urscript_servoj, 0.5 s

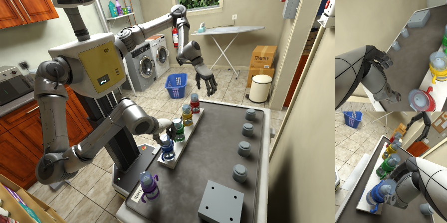R joints 32 42 -28 121 74 -82 -22, 539 -141 153, 0 0 -100, 15 99 0, 38, tips 14 25 133, 24 80 135, 7 79 135, -11 72 131. L joints 85 76 -106 127 41 -36 68, 593 225 207, 0 0 -100, -88 48 0, 79, tips 11 -4 134, 25 -98 135, 7 -99 135, -12 -99 132. Torso joints 826. Base. Camera 853 -501 658, -48 64 -60, 86 49 -16
servoj([0.5564, 0.7269, -0.4900, 2.1092, 1.2989, -1.4392, -0.3848]) # right
rq_move(161) # right
set_thumb([0.014, 0.025, 0.133]) # right
set_index([0.024, 0.080, 0.135]) # right
set_middle([0.007, 0.079, 0.135]) # right
set_ring([-0.011, 0.072, 0.131]) # right
servoj([1.4804, 1.3274, -1.8500, 2.2150, 0.7221, -0.6301, 1.1796]) # left
rq_move(61) # left
set_thumb([0.011, -0.004, 0.134]) # left
set_index([0.025, -0.098, 0.135]) # left
set_middle([0.007, -0.099, 0.135]) # left
set_ring([-0.012, -0.099, 0.132]) # left
set_torso([0.826])
set_base([0.000, 0.000, 0.0000])

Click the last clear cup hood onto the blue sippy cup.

servoj([0.5702, 0.7322, -0.4815, 2.1239, 1.3215, -1.4512, -0.3705]) # right
rq_move(197) # right
set_thumb([0.019, 0.068, 0.115]) # right
set_index([0.022, 0.052, 0.127]) # right
set_middle([0.007, 0.063, 0.131]) # right
servoj([1.4830, 1.3319, -1.8493, 2.2220, 0.7214, -0.6332, 1.1808]) # left
rq_move(60) # left
set_thumb([0.011, -0.003, 0.133]) # left
set_index([0.025, -0.099, 0.135]) # left
set_base([0.000, 0.000, 0.0001])
